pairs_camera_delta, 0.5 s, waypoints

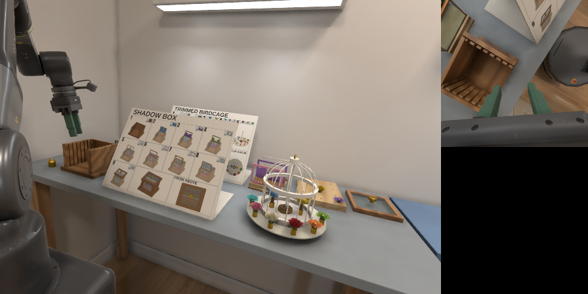R -506 -53 772, 9 96 27, 26 23 -94, 44. Base. Camera 1162, 9 -96 -25

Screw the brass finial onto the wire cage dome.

position x=-148 y=+40 z=+84 rotation rx=-0.8 ry=-6.9 rz=+7.0 | base forward=+0 left=+0 turn_left=+0.0
